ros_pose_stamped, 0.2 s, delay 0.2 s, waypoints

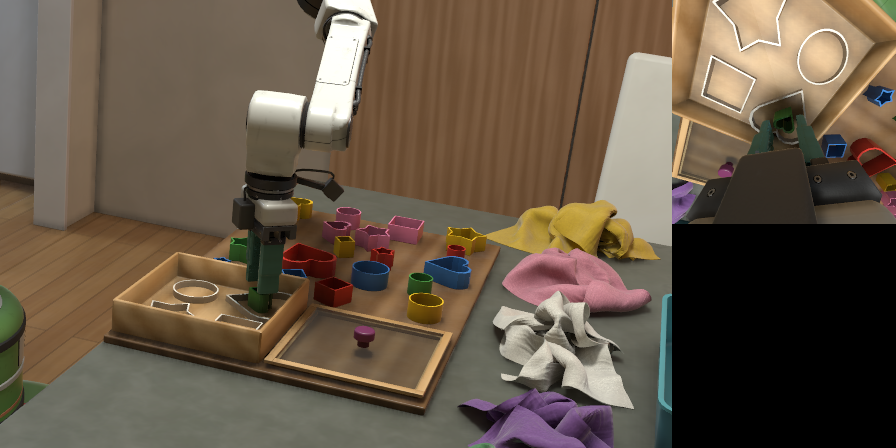R 738 -179 69, 0 1 -100, -75 66 0, 35. Base. Camera 1384 -1466 643, -37 87 -32, 90 42 11
pose: {position: {x: 0.7384, y: -0.1789, z: 0.0695}, orientation: {x: -0.414, y: 0.910, z: 0.002, w: 0.003}}
gripper: {position: 0.0350}
base: {forward: 0.0000, left: 0.0000, turn_left: 0.000}

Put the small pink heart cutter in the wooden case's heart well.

pose: {position: {x: 0.7209, y: -0.0549, z: 0.0873}, orientation: {x: -0.418, y: 0.908, z: 0.002, w: 0.003}}
gripper: {position: 0.0490}
base: {forward: 0.0003, left: 0.0002, turn_left: 0.000}
